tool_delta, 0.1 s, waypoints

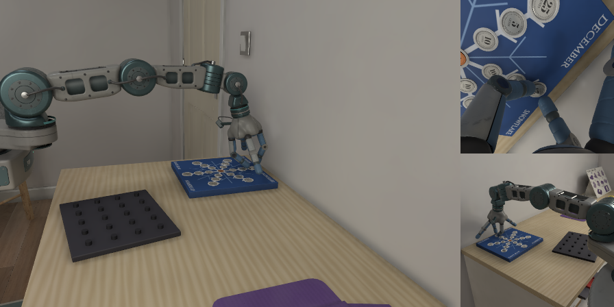R 81 360 1086, 26 97 4, 96 -26 13, 14, tips 0 -17 158, 123 0 139, 0 16 158, -124 0 138. Base. Camera 403, 1 29 96, 100 -3 0

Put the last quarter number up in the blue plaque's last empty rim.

R501509498498500500501t500499500i502500499m500500500r500500500 B500500500
